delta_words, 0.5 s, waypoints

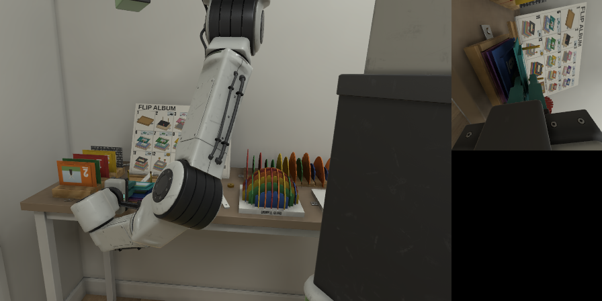R -291 344 824, 6 13 99, 1 -99 12, 12. Base. Camera 372, 1 25 97, 100 -4 0

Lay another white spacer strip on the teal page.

R left 2 near 24 open 1
